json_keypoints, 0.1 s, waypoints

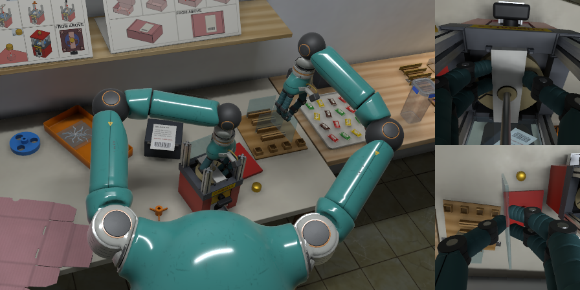R 534 -228 293, -3 6 -100, -52 85 7, 0, tips 0 -8 145, 12 7 146, -12 7 146. L 421 -29 147, 6 2 -100, -51 86 -1, 29, tips 0 24 145, 12 -23 146, -12 -22 146. Base. Camera -631 142 1318, 70 -11 -70, -3 -99 12
{"right": {"points": [538.5, -235.3, 412.8, 539.6, -236.8, 292.4, 529.3, -219.7, 293.7], "thumb": [0.0, -7.7, 145.3], "index": [11.5, 7.2, 146.3], "middle": [-11.5, 7.0, 146.5]}, "left": {"points": [414.4, -30.9, 266.5, 408.4, -7.7, 146.3, 433.8, -50.2, 147.1], "thumb": [0.0, 24.0, 144.9], "index": [11.5, -22.9, 145.5], "middle": [-11.5, -22.3, 146.4]}, "base": [0.0, 0.0, 0.000]}

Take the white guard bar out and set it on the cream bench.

{"right": {"points": [538.7, -234.3, 412.3, 539.5, -236.2, 291.9, 529.3, -219.0, 293.2], "thumb": [0.0, 7.4, 138.1], "index": [11.5, -4.1, 140.9], "middle": [-11.5, -6.0, 140.5]}, "left": {"points": [415.2, -31.9, 281.5, 412.2, -14.0, 161.6, 430.0, -43.9, 161.8], "thumb": [0.0, 9.5, 140.2], "index": [11.5, -11.3, 143.1], "middle": [-11.5, -8.8, 142.5]}, "base": [-0.1, -0.1, 0.000]}
